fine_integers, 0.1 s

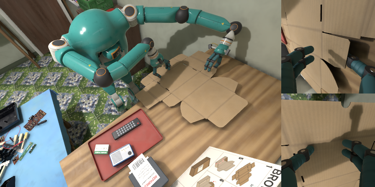R 406 210 843, 23 26 -94, -6 97 25, 59, tips 0 -39 146, 12 38 147, -12 38 147. L 607 409 863, 10 -65 -75, 10 76 -64, 61, tips 0 40 146, 12 -38 146, -12 -38 147. Base. Camera 883 -214 1523, -53 25 -81, 60 78 -16
40618,20986,84294,-388,28740,3770,5934,0,-3887,14556,1151,3757,14651,-1151,3757,14651,60699,40904,86343,839,28247,-10392,6073,0,3989,14576,1152,-3790,14639,-1151,-3798,14655,0,0,0

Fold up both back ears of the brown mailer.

41764,20900,85593,-368,28901,3284,6001,0,-3954,14563,1151,3790,14655,-1151,3790,14655,60717,40803,86426,827,28223,-10425,6067,0,3891,14576,1151,-3762,14649,-1152,-3761,14649,-12,-10,0
